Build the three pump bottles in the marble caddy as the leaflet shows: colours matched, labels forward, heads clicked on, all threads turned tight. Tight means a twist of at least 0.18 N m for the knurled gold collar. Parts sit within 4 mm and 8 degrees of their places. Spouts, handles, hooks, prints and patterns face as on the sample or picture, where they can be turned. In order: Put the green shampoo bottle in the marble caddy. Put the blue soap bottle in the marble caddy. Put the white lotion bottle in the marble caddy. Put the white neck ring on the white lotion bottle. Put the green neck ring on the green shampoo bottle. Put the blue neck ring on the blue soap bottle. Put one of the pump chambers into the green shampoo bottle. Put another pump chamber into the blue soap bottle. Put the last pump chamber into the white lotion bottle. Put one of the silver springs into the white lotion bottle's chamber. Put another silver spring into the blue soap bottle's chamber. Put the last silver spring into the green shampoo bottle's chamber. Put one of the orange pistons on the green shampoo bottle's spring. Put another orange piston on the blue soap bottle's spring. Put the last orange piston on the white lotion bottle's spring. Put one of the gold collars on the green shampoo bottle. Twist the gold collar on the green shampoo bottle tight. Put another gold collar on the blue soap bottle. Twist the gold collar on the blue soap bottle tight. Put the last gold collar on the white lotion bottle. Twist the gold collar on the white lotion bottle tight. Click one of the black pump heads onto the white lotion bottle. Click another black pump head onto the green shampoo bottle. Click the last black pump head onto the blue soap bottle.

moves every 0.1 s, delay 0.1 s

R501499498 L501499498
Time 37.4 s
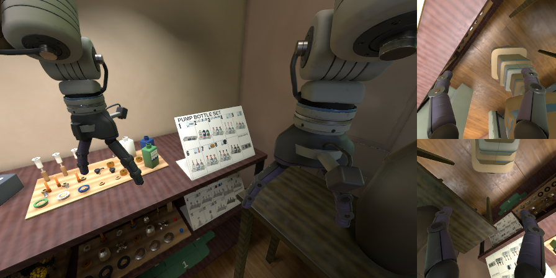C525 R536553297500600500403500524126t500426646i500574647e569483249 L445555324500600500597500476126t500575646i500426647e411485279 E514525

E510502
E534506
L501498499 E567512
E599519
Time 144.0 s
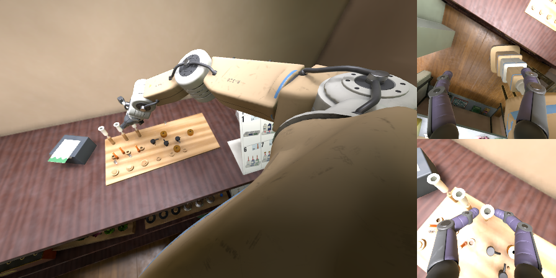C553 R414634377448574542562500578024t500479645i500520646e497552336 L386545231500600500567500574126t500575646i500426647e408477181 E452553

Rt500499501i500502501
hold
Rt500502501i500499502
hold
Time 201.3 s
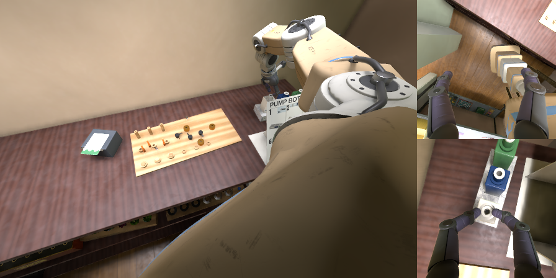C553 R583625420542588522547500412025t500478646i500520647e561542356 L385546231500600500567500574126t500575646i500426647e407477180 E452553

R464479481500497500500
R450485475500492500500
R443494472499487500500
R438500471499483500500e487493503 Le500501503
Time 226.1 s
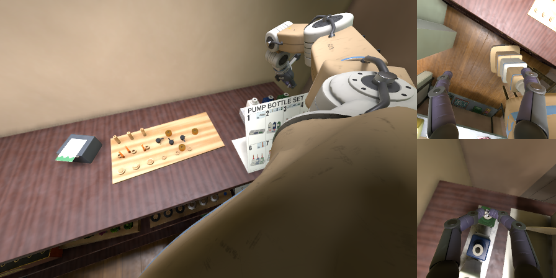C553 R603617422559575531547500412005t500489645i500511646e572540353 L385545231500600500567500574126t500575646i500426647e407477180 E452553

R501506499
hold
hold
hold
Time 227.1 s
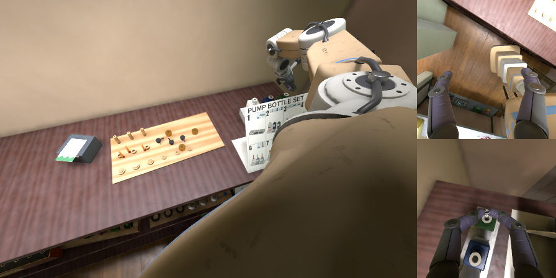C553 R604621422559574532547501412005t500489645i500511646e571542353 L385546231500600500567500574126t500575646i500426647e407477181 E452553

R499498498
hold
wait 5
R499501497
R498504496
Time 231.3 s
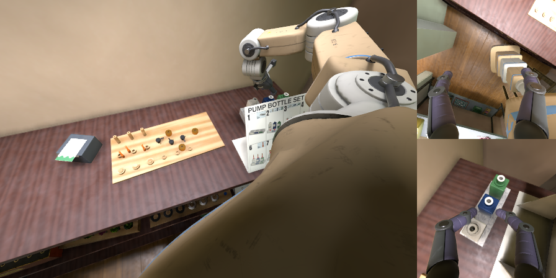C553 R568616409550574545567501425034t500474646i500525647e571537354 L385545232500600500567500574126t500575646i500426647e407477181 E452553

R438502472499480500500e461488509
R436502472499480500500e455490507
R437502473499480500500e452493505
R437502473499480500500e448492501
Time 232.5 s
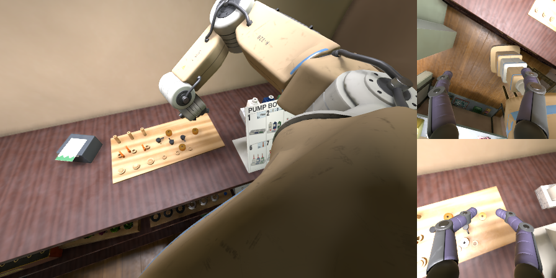C553 R484620377496574567600500506034t500474646i500525647e516530351 L386545231500600500567500574126t500575646i500426647e408477181 E452553

R438503475500480500500e476509487
R439505476499480501500e479508487 Le500501503
R440508477499480501500
R441512477500481501500e481516486
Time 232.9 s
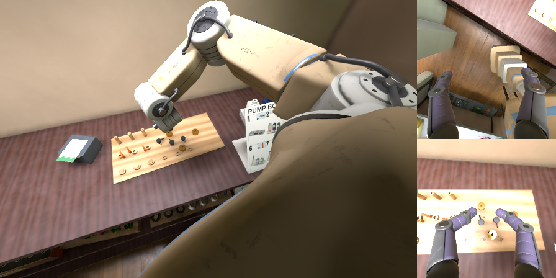C553 R456623366477574563593499536034t500474646i500525647e504533344 L386546232500600500567500574126t500575646i500426647e407478181 E452553

R442518478500483501500e481524483
R450526481500487501500
R465530487500492501500
R479530492500496501500
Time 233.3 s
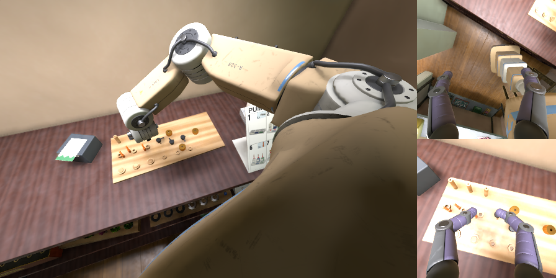C553 R431631357463575555583499556034t500474646i500525647e495542336 L386545231500600500567500574126t500575646i500426647e408477181 E452553

R492523497
R500515500
R503507501
R503501501500500501500
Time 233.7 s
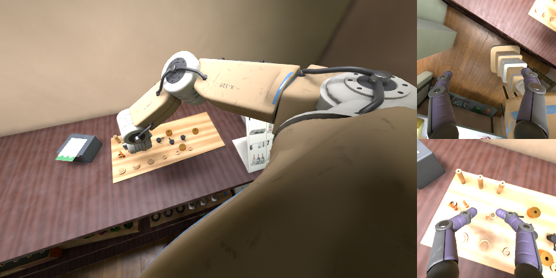C553 R425642355461575554581499559034t500474646i500525647e491550330 L386545231500600500567500574126t500575646i500426647e408477181 E452553

hold
R502499501
hold
hold
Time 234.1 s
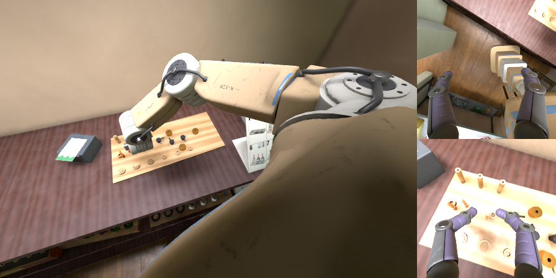C553 R425642355460574554580500559034t500474646i500525647e492551330 L386545231500600500567500574126t500575646i500426647e408477181 E452553

hold
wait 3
R503499501
hold
R503499501
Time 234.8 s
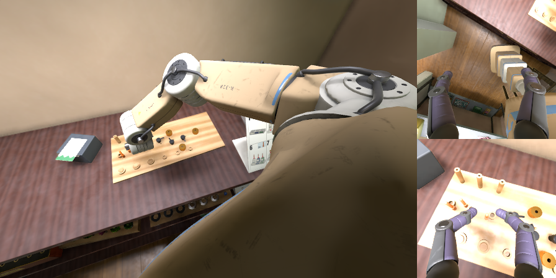C553 R426643355460574554581500559034t500474646i500525647e492551330 L386545231500600500567500574126t500575646i500426647e408477181 E452553

hold
hold
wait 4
R501503499t500505500i500494500e503508500
R501508499e504514499
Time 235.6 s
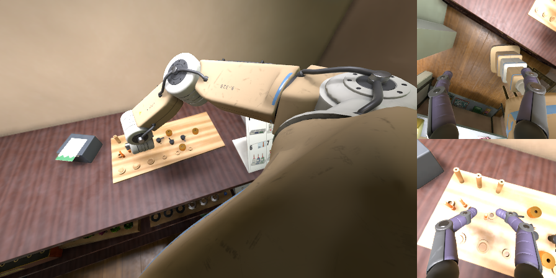C553 R426643355460574554581500559034t500474646i500525647e492551330 L386545231500600500567500574126t500575646i500426647e408477181 E452553

R502511500t500505500e503515497
R502513500t500505500i500494500e502514495
R501511500t500501500i500498500
R501507499t500504499i500493498
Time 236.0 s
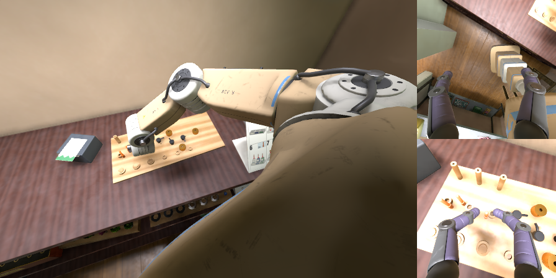C553 R426648355461574554581500559022t500480646i500519647e493557329 L386545231500600500567500574126t500575646i500426647e408477181 E452553

R502503499t500502500i500498500
Rt500504499i500494498
Rt500506498i500491497
R501498500t500500501i500501500
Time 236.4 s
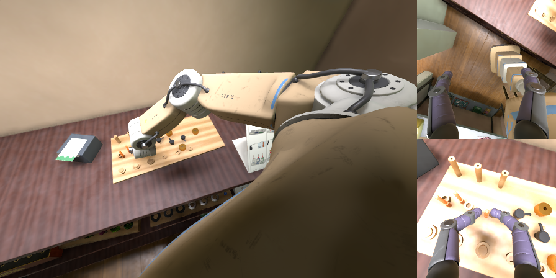C553 R426651355460574554581500559014t500483646i500515646e493559328 L386546231500600500567500574126t500575646i500426647e408477181 E452553

hold
Ri500506502
Rt500505500i500498501
hold
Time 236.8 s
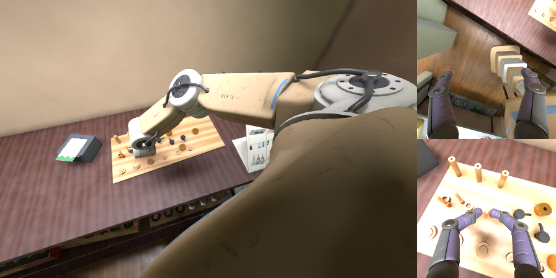C553 R426650355460574554581500559014t500484646i500515646e493559328 L386546231500600500567500574126t500575646i500426647e408477181 E452553

Rt500506499
Rt500505500i500495500
Rt500505500i500495500
Rt500503499i500494498
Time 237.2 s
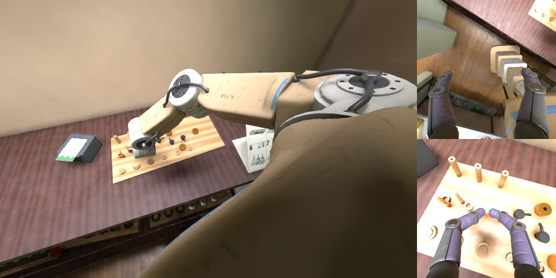C553 R426650355460574554581500559005t500490646i500512647e493559328 L386546231500600500567500574126t500575646i500426647e408477181 E452553

Rt500509495i500485492
Rt500514491i500476486
Rt500516491i500476487
Rt500516492
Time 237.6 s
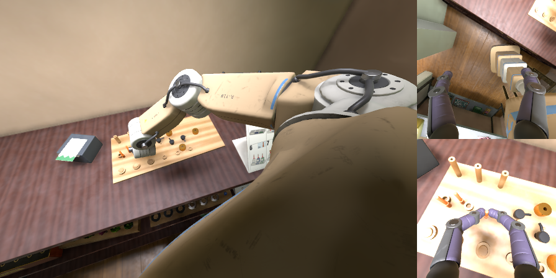C553 R426650355460574554581500559002t500491646i500509646e493559328 L386546231500600500567500574126t500575646i500426647e408477181 E452553

hold
hold
R502489500
R504479500
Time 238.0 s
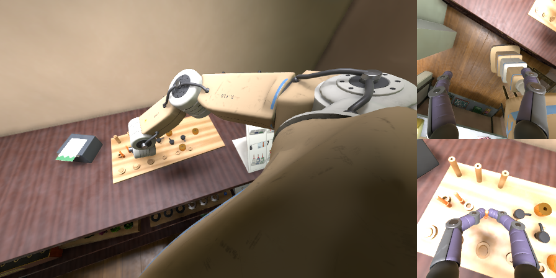C553 R426650355460574554581500559001t500491645i500509646e493559328 L386546231500600500567500574126t500575646i500426647e408477181 E452553

R513469504
R526462510500502500500
R543465517500506500500
R556472521500510500500
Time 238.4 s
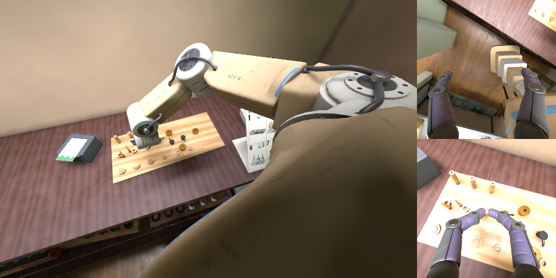C553 R433637358461574555582500558001t500491645i500509646e498549337 L386546231500600500567500574126t500575646i500426647e408477181 E452553

R562479523500514500500
R564484524500518499500
R564487524500520499500
R563487524500521499500e520489511
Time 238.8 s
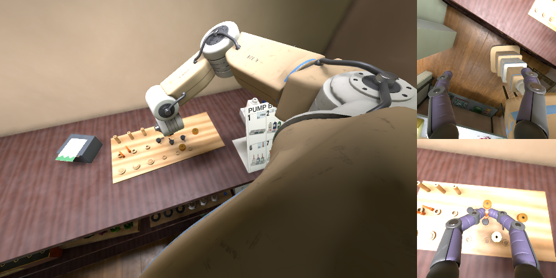C553 R459628368473574562592501539001t500491645i500509646e512543349 L386545231500600500567500574126t500575646i500426647e407477181 E452553

R565487525500522499500e517481509
R566487525500522499500e517476508
R565488524501522499500e517478507
R566487525501522499500e525482508 Le500501503
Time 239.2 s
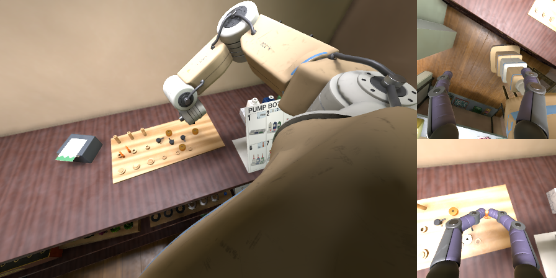C553 R487624378493575566600501510001t500491645i500509646e522536354 L386546231500600500567500574126t500575646i500426647e407477181 E452553

R565487525500522499500
R566488524500522499500
R564486524500521499500
R565487524500521499500
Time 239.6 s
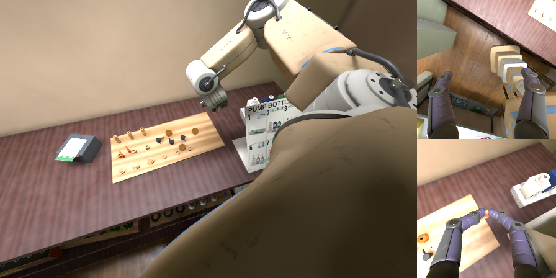C553 R515618389514574565598500478001t500491645i500509646e537529357 L386545231500600500567500574126t500575646i500426647e408477181 E452553

R564487524500521500500
R563487524500521500500
R563487524501520499500
R562487523501520499500
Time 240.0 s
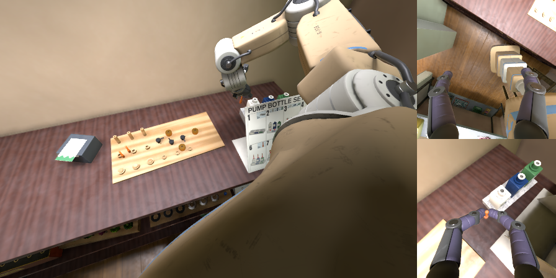C553 R544613400534575557586500449001t500491645i500509646e558528357 L385545232500600500567500574126t500575646i500426647e407477181 E452553

R562486524501520499500
R563486524501520499500
R564486524501520500500
R563487524501519500500
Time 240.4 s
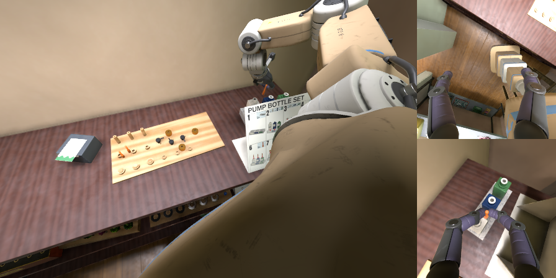C553 R572608410550575544567500425001t500491645i500509646e572529353 L385545232500600500567500574126t500575646i500426647e407477181 E452553

R561492524501516499500
R558497522501512499500e498509502
R548506518501507499500e495513503
R534514513501503499500e492516503
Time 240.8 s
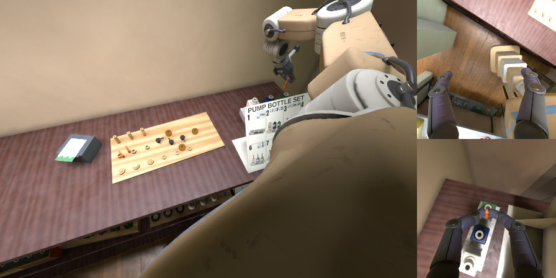C553 R598607420558575531548499412001t500491645i500509646e575532352 L385545232500600500567500574126t500575646i500426647e407477181 E452553

R516514507
R505512502
R499506499
R499501498501500500500
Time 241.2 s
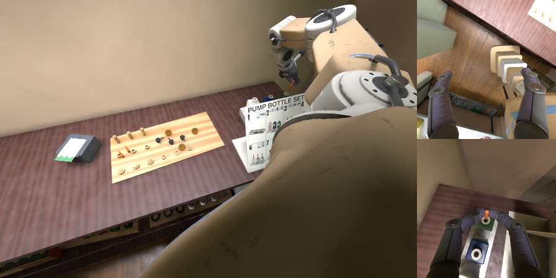C553 R604613422559575531547499412001t500491645i500509646e572536353 L385545231500600500567500574126t500575646i500426647e407477181 E452553

hold
hold
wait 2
R499497497
R498497497
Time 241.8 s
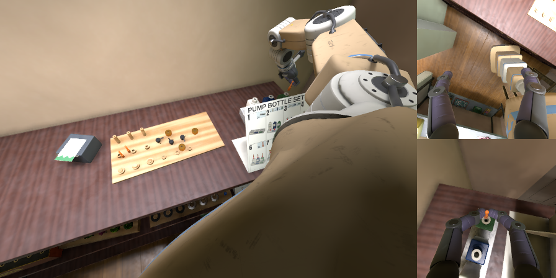C553 R604614423559574531547500412001t500491645i500509646e572537353 L385545231500600500567500574126t500575646i500426647e407477181 E452553

R499497497
hold
hold
hold
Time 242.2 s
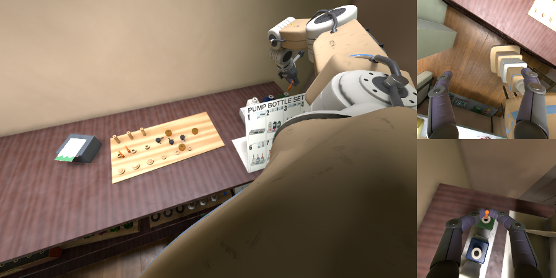C553 R604613422559574531547500412001t500491645i500509646e573537353 L385545231500600500567500574126t500575646i500426647e407477181 E452553

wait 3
R499499498
R499501498
R499502497499500500500
R499503497
R499503497
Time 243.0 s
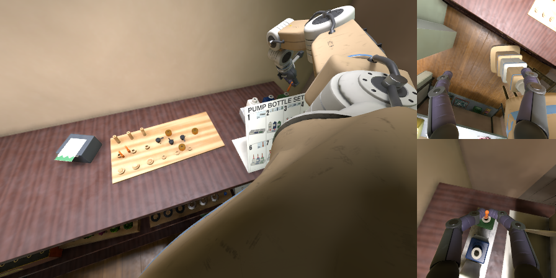C553 R603614422559575531547499412001t500491645i500509646e572537353 L385545231500600500567500574126t500575646i500426647e407477181 E452553

R499503498
R499503498
R500503498
R500503498
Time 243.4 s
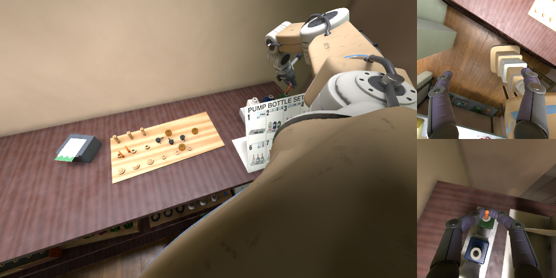C553 R603617422559575531547499412001t500491645i500509646e570538354 L385545231500600500567500574126t500575646i500426647e407477181 E452553

R500503497
R500503498
R500503498
R500503498
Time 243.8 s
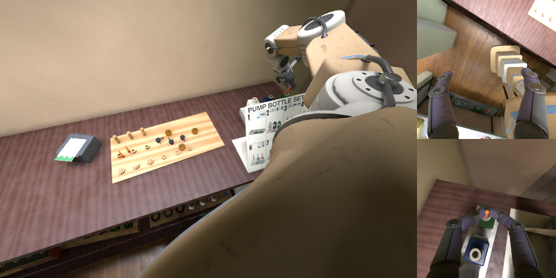C553 R603619422559575531547499412001t500491645i500509646e570540354 L385545231500600500567500574126t500575646i500426647e407477181 E452553

R500504498
R500505498
R500505498
R500505498
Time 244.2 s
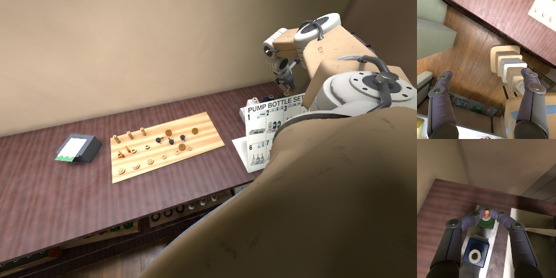C553 R603621422559575531547499412001t500491645i500509646e569541354 L385545232500600500567500574126t500575646i500426647e407477181 E452553

R500504498
R500504498
R500504498
R500503498
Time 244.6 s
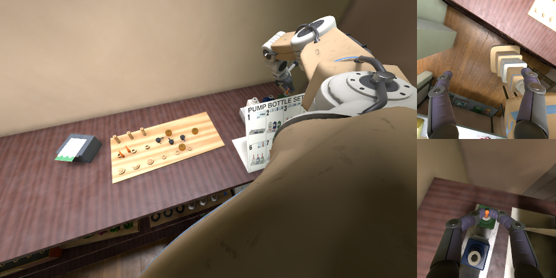C553 R603623422559575531547499412001t500491645i500509646e568542355 L385545232500600500567500574126t500575646i500426647e407477181 E452553

hold
hold
R500499499t500512495i500482492
R500498499t500504499i500494498
